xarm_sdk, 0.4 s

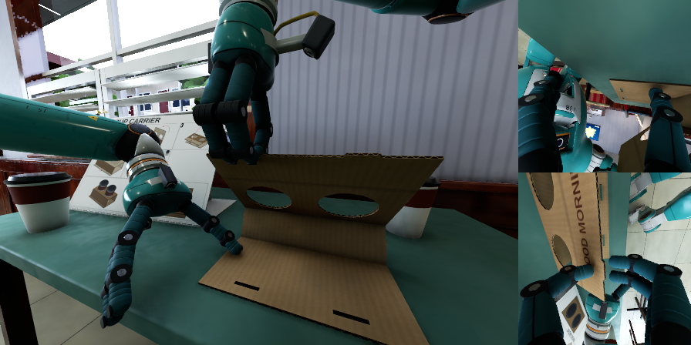R 367 -53 149, -4 3 -100, -83 55 5, 19, tips 0 -23 129, 12 13 130, -12 13 130. L 386 14 26, -64 -44 -63, 64 -75 -12, 126, tips 0 75 146, 12 -74 147, -12 -74 147. Base. Camera 178 -22 168, 96 -23 -14, -23 -97 0
right.set_servo_cartesian([367.3, -53.3, 149.5, 177.0, -0.1, -123.6])
right.set_gripper_position(127)
right.move_thumb(0.0, -22.6, 129.1)
right.move_index(11.5, 13.5, 130.1)
right.move_middle(-11.5, 13.3, 130.3)
left.set_servo_cartesian([385.7, 14.4, 25.6, -168.9, 49.8, 49.1])
left.set_gripper_position(850)
left.move_thumb(0.0, 74.7, 146.1)
left.move_index(11.5, -74.0, 146.6)
left.move_middle(-11.5, -74.0, 146.6)
base.move(0.0, 0.0, 0.0)

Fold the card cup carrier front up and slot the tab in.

right.set_servo_cartesian([345.3, -38.9, 135.8, 161.9, -0.3, -123.5])
right.set_gripper_position(238)
right.move_thumb(0.0, -30.5, 130.9)
right.move_index(11.5, 21.5, 130.3)
right.move_middle(-11.5, 21.7, 130.2)
left.set_servo_cartesian([383.7, 15.9, 17.5, -164.1, 48.9, 52.6])
left.move_thumb(0.0, 71.8, 147.0)
base.move(-0.1, 0.2, 0.0)
